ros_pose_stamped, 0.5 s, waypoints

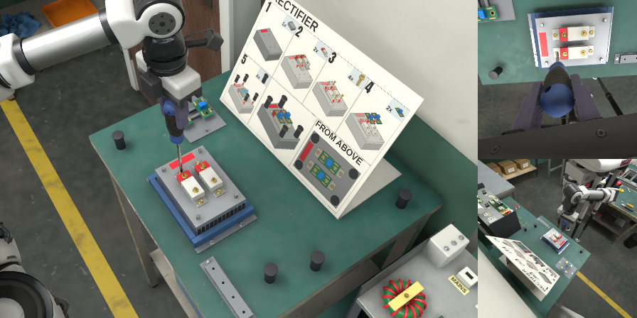R 548 305 242, -1 0 -100, 36 -93 0, 33. Base. Camera 429 -288 906, 23 55 -80, 93 -38 0
pose: {position: {x: 0.5478, y: 0.3053, z: 0.2417}, orientation: {x: -0.983, y: -0.183, z: 0.003, w: 0.001}}
gripper: {position: 0.0329}
base: {forward: 0.0000, left: 0.0000, turn_left: 0.000}

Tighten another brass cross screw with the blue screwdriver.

pose: {position: {x: 0.5444, y: 0.3085, z: 0.2419}, orientation: {x: -0.715, y: -0.699, z: 0.003, w: 0.004}}
gripper: {position: 0.0240}
base: {forward: -0.0001, left: 0.0000, turn_left: 0.000}
